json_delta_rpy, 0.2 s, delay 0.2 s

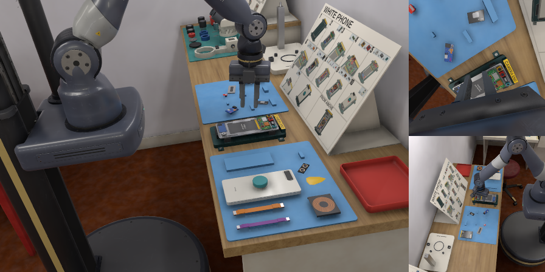R 483 54 71, -8 -4 -100, 96 -26 -6, 26. Base. Camera 316 -914 593, 2 85 -53, 99 -10 -12

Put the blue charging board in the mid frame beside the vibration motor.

{"arm": {"position": {"x": -13.0, "y": 25.8, "z": -10.4}, "rotation": {"roll": -0.7, "pitch": 3.6, "yaw": -9.8}, "grip": 0.29}}
